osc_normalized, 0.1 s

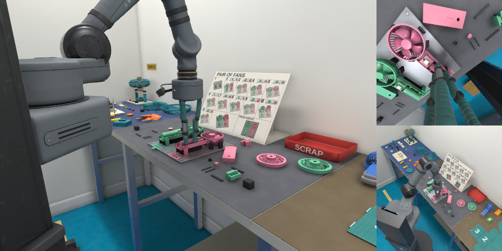R 451 -128 58, -1 1 -100, -51 -86 0, 26. Base. Camera -266 -448 319, 88 39 -26, 40 -92 -3

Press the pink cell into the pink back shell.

[-0.004, 0.002, -0.003, 0.002, 0.004, -0.001, 0.78, 0.000, 0.000, 0.000]
